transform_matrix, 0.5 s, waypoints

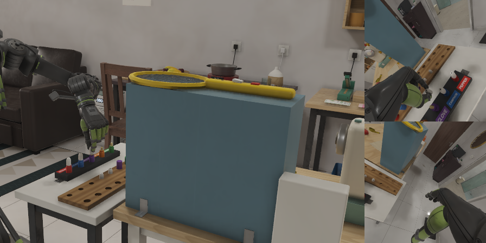R 482 -124 288, 0 0 -100, 100 0 0, 96, tips 15 -12 123, 21 106 124, 4 106 125, -13 107 122, -28 104 102. L 511 196 85, 2 -1 -100, -97 24 -2, 2, tips 15 -34 124, 16 -59 126, 7 -45 65, -10 -43 57, -22 -41 52. Base. Camera 1472 -646 538, -55 79 -27, 81 58 4
right matrix: 0.000 1.000 -0.002 0.482 1.000 0.000 -0.001 -0.124 -0.001 -0.002 -1.000 0.288; gripper: 0.096; thumb: 0.015 -0.012 0.123; index: 0.021 0.106 0.124; middle: 0.004 0.106 0.125; ring: -0.013 0.107 0.122; little: -0.028 0.104 0.102
left matrix: -0.240 -0.971 0.018 0.511 -0.971 0.240 -0.010 0.196 0.005 -0.020 -1.000 0.085; gripper: 0.002; thumb: 0.015 -0.034 0.124; index: 0.016 -0.059 0.126; middle: 0.007 -0.045 0.065; ring: -0.010 -0.043 0.057; little: -0.022 -0.041 0.052
base: 0.000 0.000 0.000

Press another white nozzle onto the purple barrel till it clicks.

right matrix: 0.000 1.000 -0.002 0.482 1.000 0.000 0.000 -0.124 0.000 -0.002 -1.000 0.288
left matrix: -0.241 -0.971 0.010 0.484 -0.971 0.241 -0.010 0.222 0.007 -0.012 -1.000 0.086; gripper: 0.000; thumb: 0.016 -0.042 0.122; index: 0.017 -0.051 0.124; middle: 0.007 -0.044 0.065; little: -0.021 -0.041 0.052
